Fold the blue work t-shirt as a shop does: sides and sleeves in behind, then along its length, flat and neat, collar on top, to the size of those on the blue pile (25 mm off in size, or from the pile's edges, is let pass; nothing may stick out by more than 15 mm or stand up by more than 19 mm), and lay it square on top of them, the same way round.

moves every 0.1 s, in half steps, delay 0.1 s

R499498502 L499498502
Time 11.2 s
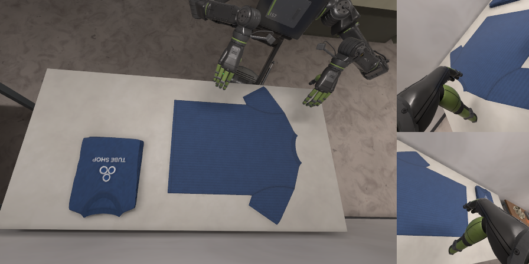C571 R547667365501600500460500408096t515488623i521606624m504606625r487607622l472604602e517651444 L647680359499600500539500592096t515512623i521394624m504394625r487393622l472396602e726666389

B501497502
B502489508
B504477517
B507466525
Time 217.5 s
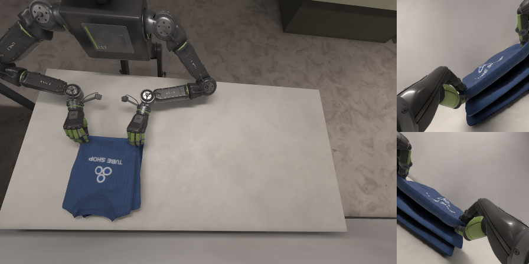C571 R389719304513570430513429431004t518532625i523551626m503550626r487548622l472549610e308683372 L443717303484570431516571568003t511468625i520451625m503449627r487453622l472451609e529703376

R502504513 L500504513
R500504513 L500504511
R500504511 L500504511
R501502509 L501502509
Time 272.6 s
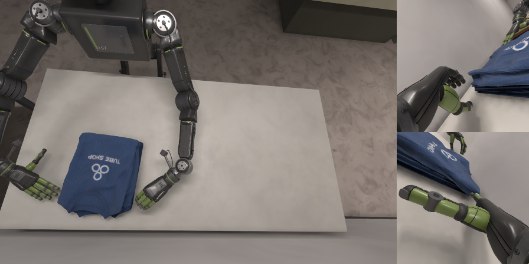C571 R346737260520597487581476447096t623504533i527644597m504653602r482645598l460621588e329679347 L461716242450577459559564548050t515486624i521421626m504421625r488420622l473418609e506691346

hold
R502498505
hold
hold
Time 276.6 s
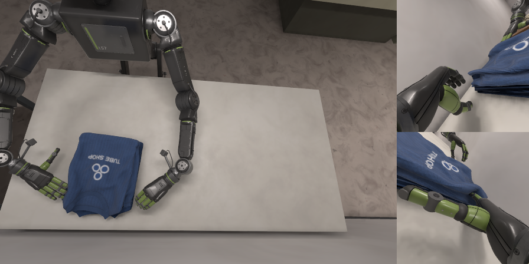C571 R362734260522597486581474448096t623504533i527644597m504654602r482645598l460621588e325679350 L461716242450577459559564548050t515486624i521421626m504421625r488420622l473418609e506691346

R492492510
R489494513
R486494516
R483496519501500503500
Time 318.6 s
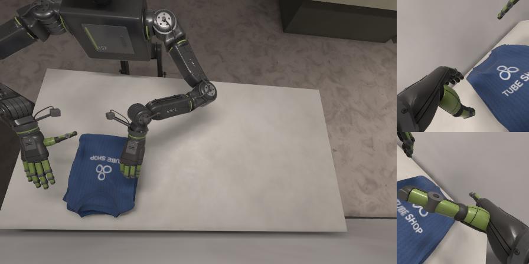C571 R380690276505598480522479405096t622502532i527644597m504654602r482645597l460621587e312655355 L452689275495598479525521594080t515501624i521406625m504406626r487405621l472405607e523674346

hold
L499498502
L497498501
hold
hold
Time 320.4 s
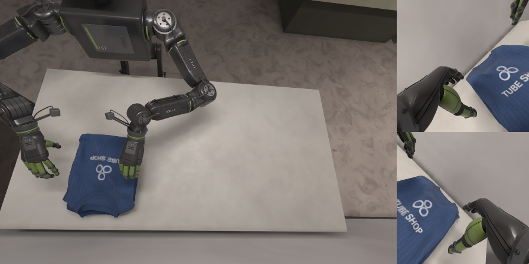C571 R380691276505598480522479405096t516488623i521602625m504607625r487607622l472605602e312655355 L451689275495598479525521594096t524510624i521401625m504396625r487397620l473402605e522674346

Lt512520490i502487496m501487497r498487496l496496498
Lt513515491i502488495m501487496r498487495l497496498
Lt514509493i502489495m500487496r499488495l498495497
Lt512503496i501490495m500487495r499488494l499496497
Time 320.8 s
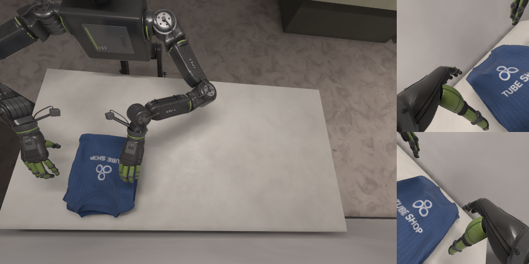C571 R380690276505598480522479405096t515488623i521601626m504607625r487607622l472605602e312655355 L451689275495598479525521594096t540528614i524384619m505380621r485381615l468396603e522674346

Lt512502495i501490494m500487494r499488493l499496497
Lt513505492i501492494m500488493r499489492l499496498
Lt512505493i501493495m500490494r499491493
Lt509501495i501491493m500493496r500494496l499496497
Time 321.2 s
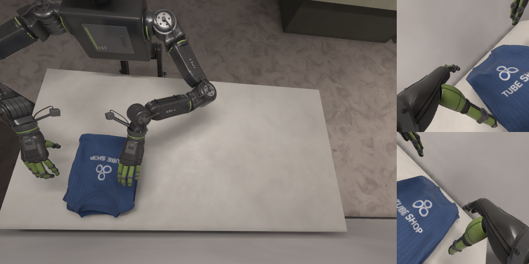C571 R380690276505598480522479405096t515488623i521601626m504607625r487607622l472605602e312655355 L451689275495598479525521594096t559527609i525372611m505363612r483365605l468393601e522674346

Lt508501495i501491492m500495497r500496498l499496497
Lt508502494i501492493m500496498r500497498
Rt513490496i501506498m500513497r499513495l497505497 Lt506500497i501492492m500497498r500497498l498495496
Rt513482492i502506498m500513496r498513495l496503498 Lt505499498i501492492m500497499r500497497l498495496
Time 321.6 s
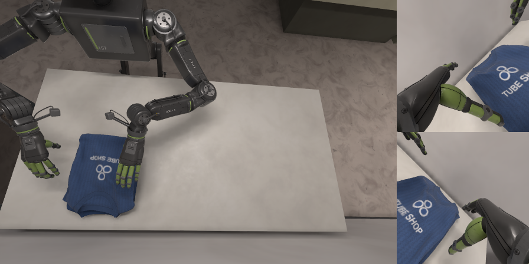C571 R380691276505598480522479405096t518485622i521602625m504610625r487611621l471606601e312655355 L451689275495598479525521594096t567529603i526362603m505358610r483361602l466389598e522674346

Rt512484492m500513496r498513494l495503498 Lt507499497m500497499r500497498l498495496
Rt511490494i502506498m501513495r498512493l496503498 Lt509499495m500497499r499497498l498495496
Rt513495495m501513494r498512493l498504497 Lt509500493m500496498l499497497
Rt513496495i501505498m500513493r498511492l499503497 Lt510502490m500496497r499497497l499497497
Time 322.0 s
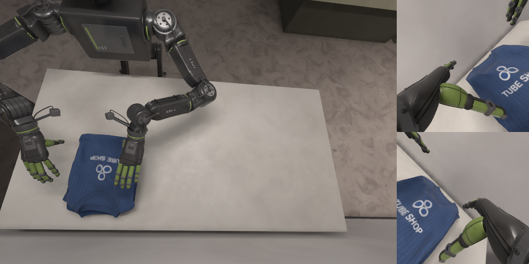C571 R380691276505598480522479405096t536473616i523609623m505629618r484629612l466611598e312655355 L451689275495598479525521594096t577524600i527356597m504354608r482357600l464383593e522674346

Rt513496494i501505497m500512492r499511491l499504497 Lt509501491m500496497r500498498l499497497
Rt512499495i500505497m500509494r499510491l499504497 Lt507499494m500496496
Rt511500496i500505497m500506496r499509491 Lt506499495m500496497l499497496
Rt507500498m500504498l499503497 Lt506498495m500497497l499497496
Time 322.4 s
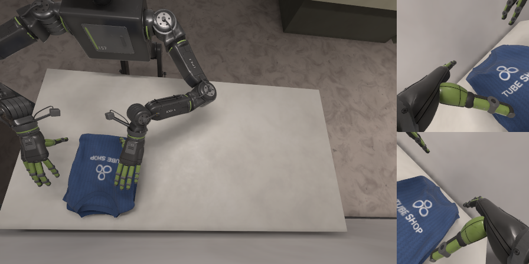C571 R380690276505598480522479405096t552469609i523611622m505641610r483642600l465614596e312655355 L451689275495598479525521594096t587524590i527356597m504348603r482355598l463380590e522674346

Rt505500499i501506498m500503499l499503497 Lt507498494
Rt507500497m500503498l499503497 Lt508497493
Rt511499493i501505497m500504497 Lt507497493
R498502499499498502500t512498492i500506496l499503497 L500502500t508497490
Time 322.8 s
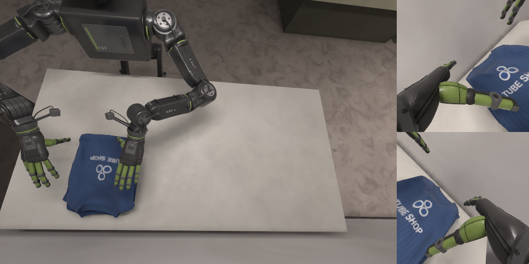C571 R380691276505598480522479405096t562471606i524616619m505646608r482645597l465615595e312655355 L451689275495598479525521594096t597519583i527356597m504347602r482355598l463380589e522674346

R491512497499494502500t509500495i500508495m500503498l499503497 L496512494499502502500t507498490l499497496
R484520492498492499500t507501496i501509494m500502498l499503497 L491520488497504501500t505498493
R478524490499490497500t510502494i501510493m500502498l499503497 L488524485497506501500t504498495e494508500
R476526489500488500500t510501493i501509493m500502498l499503497 L488528485496506501500t504498495e494508500
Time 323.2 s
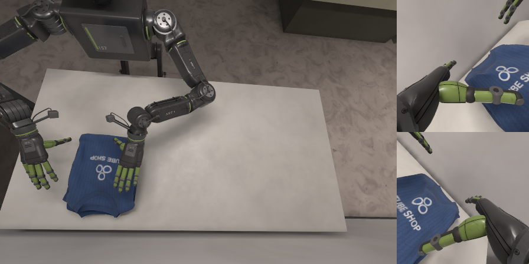C571 R377695274506598480528479406096t574472599i525627612m505649605r482645597l464616593e310657357 L449693272493597479528522593096t605517573i527356597m504347602r482355598l463379589e521676346

R477528488498486499500i501509492m500501499l499503497 L489530483495506502500t504498494
R477532488498486499500t508502494i501509492m500501500l499503497 L489532483495506502500t505497492l499497496
R475532487498486499500t510503493i501509491l499503497 L489530483495506502500t506496491
R473530486498484499500t509503493i501508492m500501500l499503496 L487532483495508502500t505496492
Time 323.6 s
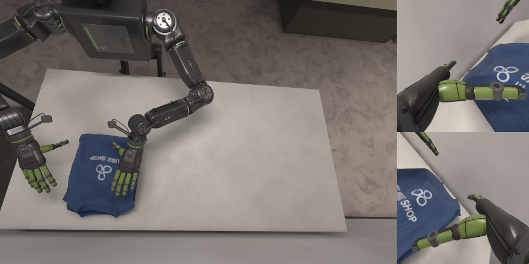C571 R371702271509597480538478410096t587476592i526639602m505651604r482645597l463620590e308659360 L446701268491597476532526591096t611512564i527356597m504347602r482355598l463379588e519679347

R472532484500482500500t508502492m500502498l499503496 L488532481495508502500t505497490
R472532484498482499500t508500490m500502498l499503496 L491534482495508502500t504499486l499497496
R474532482498482499500t507502492 L491532482493508502500t504498486
R474532482498482499500t507502493 L493530485493508502500t503499487l499497496
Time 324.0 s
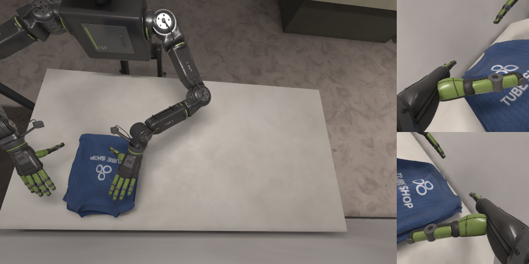C571 R365710267512597481550477416096t598480582i527643597m504653602r482645597l463621588e308661360 L444708263488595473537530588096t618505551i527356597m504347602r482355598l462377586e517683347

R476530483497482501500t507503492 L492528487495508502500l499497496
R476528483497482501500t506502492l499503496 L494528487495508502500t502497493l499497496
R477526481500482500500t506500488 L496526488495508502500t502497493
R479526480499484502500t507502488 L498524489495506502500t502496493l500500499
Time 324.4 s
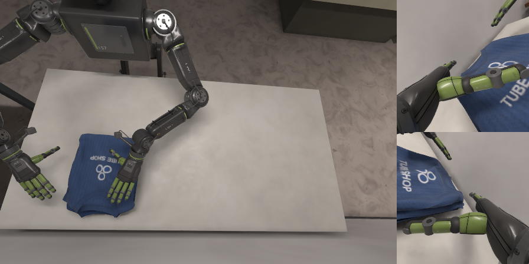C571 R360716263515597482561476424096t606485572i527643597m504653602r482645597l462622587e311666358 L442715260485594470542534584096t621502540i527356597m504347602r482355598l461374582e515685347

R481524483501484503500t506503490l499503496 L499522491495504502500t502496492
R483522483501486503500t505502492 L501522492497504501500l500502502
R484520484501486504500t505502488l499503496 L501520492497504501500l500502502
R484520484501486504500t505503486 L501516492
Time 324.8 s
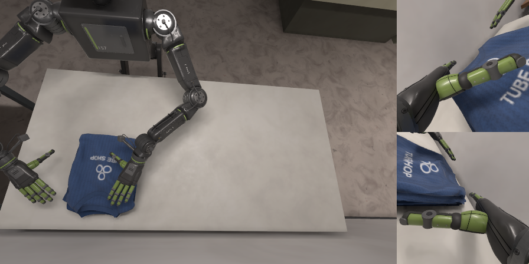C571 R355722258515598485569478431096t614493561i527643597m504653602r482645597l462624584e317671353 L441720257483593468545536582096t623494534i527356597m504347602r482355598l461376584e514687348

R486516485501488503500t505503485 L502516494497502501500
R486514485503488503500t504504488 L502514494497504501500
R488512487502490505500t503504491 L502512494497504501500
R491510488501490503500t503505489 L504510495497502501500
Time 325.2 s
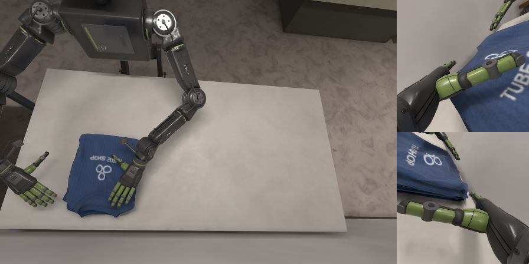C571 R352726255515598488576481438096t620497544i527643597m504653602r482645597l461626582e325672347 L441723255481593467546538580096t623494534i527356597m504347602r482355598l461377585e513688348

R491510488501490503500t502505488 L505508498497502501500
R491508488501492503500 L504506499
R493504491501492503500 L504506499499502502500
R499504497
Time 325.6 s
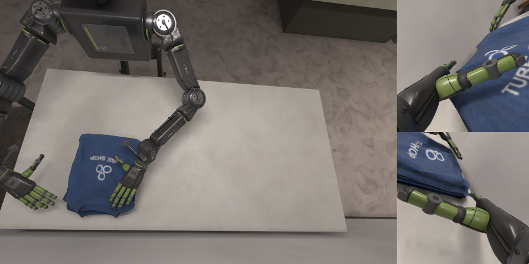C571 R350729252515598490580482443096t622502533i527643597m504653602r482645597l461626582e338670339 L442726254480592466547539579096t623494534i527356597m504347602r482355598l461377585e513689348

R503498503499498502500 L504500501
R498496506
hold
hold
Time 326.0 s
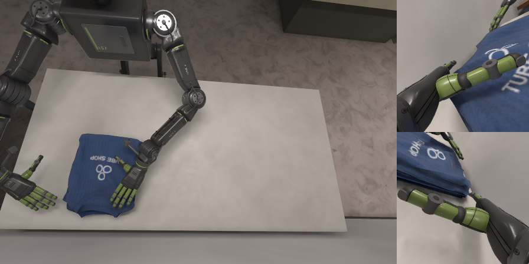C571 R349729252514598490581482444096t622502532i527643597m504653602r482645597l461626582e341670337 L442726254480592467547539579096t623495534i527356597m504347602r482355598l461377585e513689348

hold
L502502501
L501506503
L499510504
L499510502
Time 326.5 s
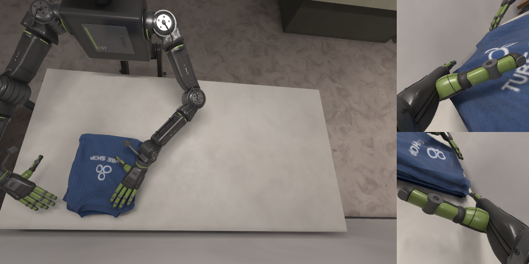C571 R350729252514598490581482444096t622502532i527643597m504653602r482645597l461626582e341670337 L442727254480592467547539579096t623495534i527356597m504347602r482355598l461377585e513689348

L501512503
L501514503
L501514503
L501512503
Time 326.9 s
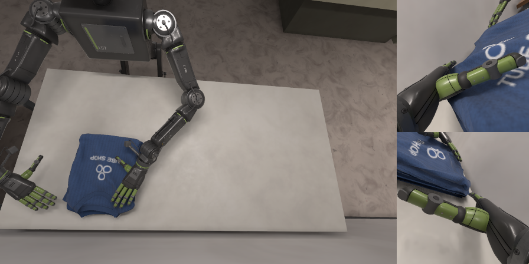C571 R349729252514598490581482444096t622502532i527643597m504653602r482645597l461626582e341670337 L442730254480592467547539579096t623495534i527356597m504347602r482355598l461377585e512690349

L501508503
L501506503
L501504503
hold
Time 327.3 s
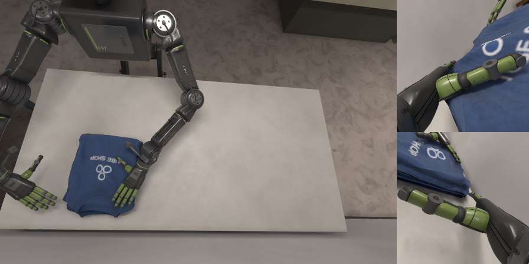C571 R349729252514598490581482444096t622502532i527643597m504653602r482645597l461626582e341670337 L442733254480592467547539579096t623495533i527356597m504347602r482355598l461377585e511691349

hold
hold
hold
R506498508
R509500512 L499500502
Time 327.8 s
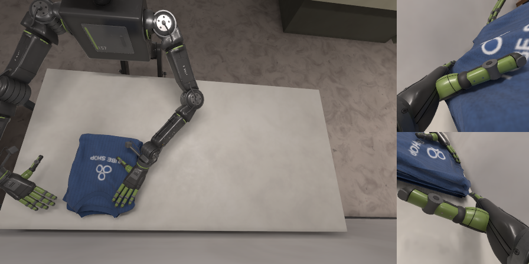C571 R350729252514598490581482444096t622502532i527643597m504653602r482645597l461626582e340670338 L442733254480592467547539579096t623495533i527356597m504347602r482355598l461377585e511691349

R509502516499500497500 L497500503
R509504516 L497500503
R510504514499500497500 L497500503
R512504515499500497500 L497502501
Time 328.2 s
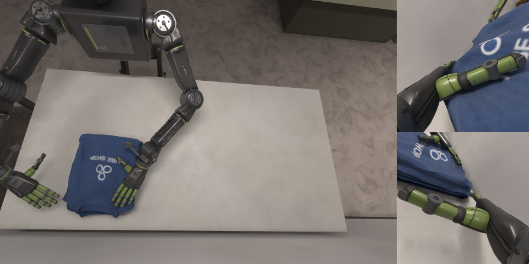C571 R352731254516598489581481444096t622502532i527643597m504653602r482645597l461626582e333673342 L441733254480592467547539579096t623495533i527356597m504347602r482355598l461377585e511692349

R511504512497500497500 L497502501
R511508510 L497502503
R510508508 L495504502
R509510505 L495504502
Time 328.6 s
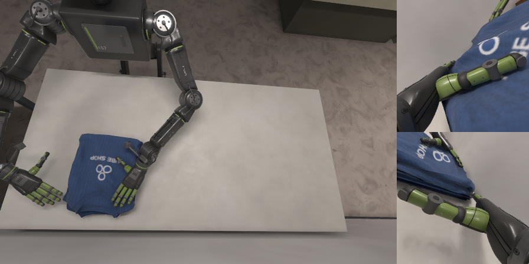C571 R354733256517598488580479444096t622502532i527643597m504653602r482645597l461626582e330676345 L440735254480592466547539579096t623496533i527356597m504347602r482355598l461377585e510692349

R509510505 L497502503
R509508503 L499502504
R511500504 L499500502
R514496503
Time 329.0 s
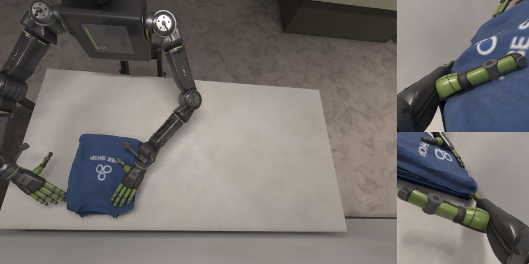C571 R356735256517598488580479444096t622502532i527644597m504653602r482645597l461626582e331677345 L439735254480592466547539579096t623496533i527356597m504347602r482355597l461377584e509693349

R514494503
R516494503e501494498
R514494503
R512494502
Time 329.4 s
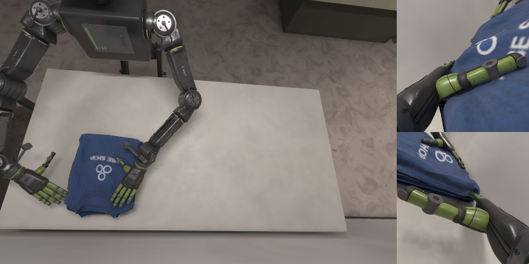C571 R358734256517598488580479444096t622502532i527643597m504653602r482645597l461626582e330676345 L439735254480592466547539579096t623496533i527356597m504347602r482355597l461377584e509693349

R514496503
R511498504
R509498503
R509498503
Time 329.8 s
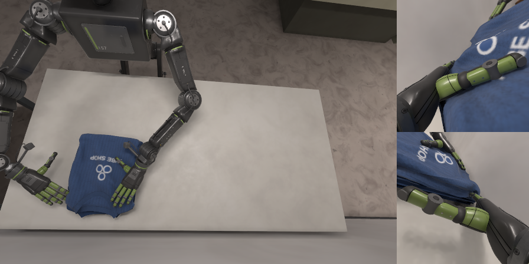C571 R360734256517598488580479444096t622502532i527643597m504654602r482645597l461626582e330676345 L439735254480592466547539579096t623496533i527356597m504347602r482355597l461377584e509693349

R510498501
R508498503
R506496502
hold
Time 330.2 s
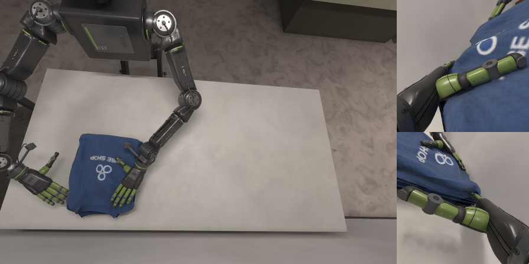C571 R362734256517598488580479444096t622502532i527643597m504654601r482645597l461626582e330677345 L439735254480592466547539579096t623496533i527356597m504347602r482355597l461377584e509693349

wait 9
R501496503
R501494503 L501500503
R499492502 L501502503
R499492504
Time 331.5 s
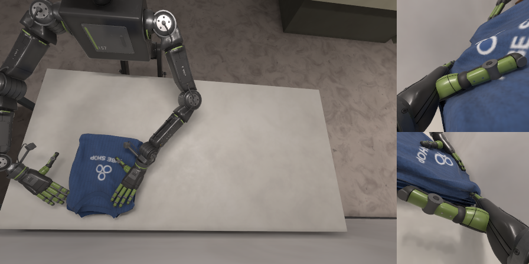C571 R362733256517598488580479444096t622502532i527643597m504653602r482645597l461626582e330676345 L440736254480592466547539579096t623496533i527356597m504347602r482355597l461377584e509693349

R497492503 L499502502
R497490503
R495488502
R495488502500502500500 L501500504
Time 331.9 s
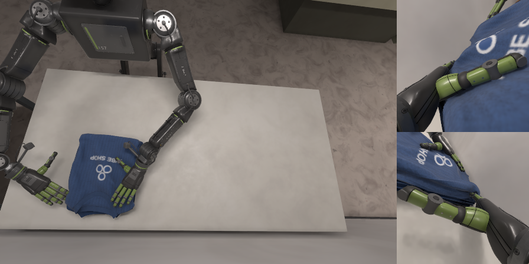C571 R361732256517598488580479444096t622502532i527643597m504653602r482645597l461626582e329676345 L439736254479592466547540579096t623496533i527356597m504347602r482355597l461377584e509693349

R492488506500504500500
R487488508500506500500
R484486509500506500500
R485484507500506500500
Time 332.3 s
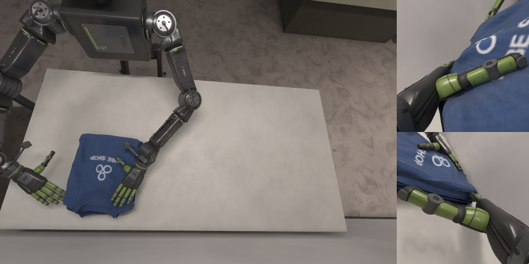C571 R358730257516598488578479441096t622502532i527644597m504653602r482645597l461626582e325675348 L439736254479592466547540579096t623496533i527356597m504347602r482355597l461377584e509693349

R487484506498506499500
R494484506498508499500
R504484506499514497500
R515482505497520497500
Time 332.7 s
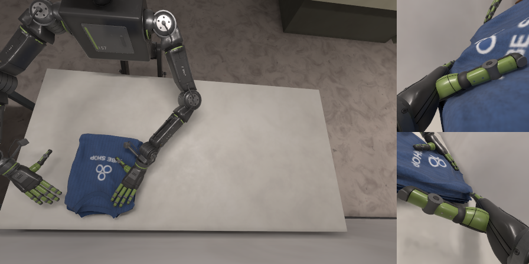C571 R356727257516598486573478436096t622502532i527644597m504653602r482645597l461626582e321674351 L439736254479592466547539579096t623496533i527356597m504346602r482355597l461377584e509693349

R525480507495522496500e472484518
R535480508495522496500 Le500492494
R543480509495522496500
R547480510495522496500
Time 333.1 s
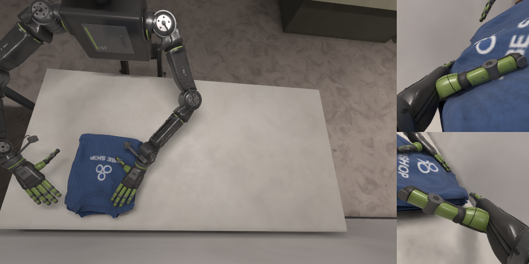C571 R363723258516597479561474425096t622502532i527644597m504653602r482645597l461626582e315669354 L439736254480592466547539579096t623496533i527356597m504346601r482355597l461377584e509692348

R543484509495522496500
R542488506496522494500
R538492505496520494500
R537498504495518496500
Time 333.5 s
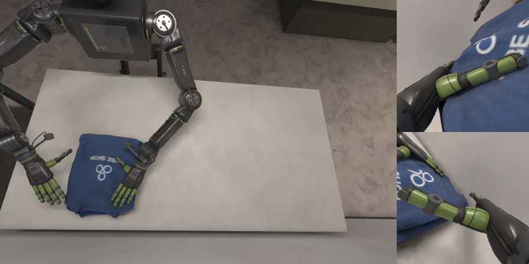C571 R372721259515595473547469417096t622502532i527644597m504653602r482645597l461626582e315665354 L439736254479592466547539579096t623496533i527356597m504346601r482355597l461377584e509692348

R535504502495516496500
R532508499495516496500
R530512498494516498500
R529516497494514498500
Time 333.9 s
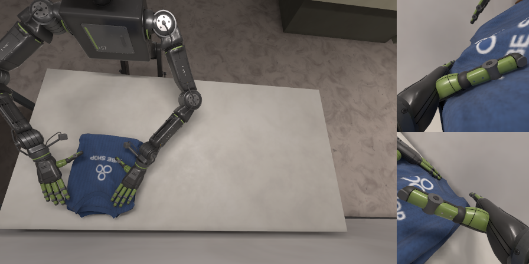C571 R379723258513594468536465413096t622502532i527644597m504653602r482645597l461626582e318673354 L439736254480592466547539579096t623496533i527356597m504346601r482355597l461377584e509692348

R524516498494514498500
R520516498494514498500
R513516500496512499500
R508514503496510499500
